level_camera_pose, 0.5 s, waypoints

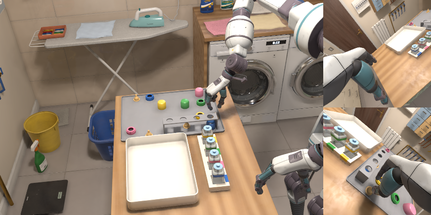R 207 1173 1545, 0 100 1, -97 0 -25, 12, tips 21 35 153, 23 82 155, 8 54 93. L 324 918 771, 0 100 0, 99 0 -13, 119, tips 21 14 152, 30 -130 154, 6 -130 154. Base. Camera 1268, -4 60 80, 100 6 0
R552793636500600501403500475012t500500500i500500500m500500500 L581730443500600500599500487119t500500500i500500500m500500500 B500500500

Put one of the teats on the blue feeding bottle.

R552799639500600501403500478004t501507498i501491498m500500497 L581729443500600499599500487119
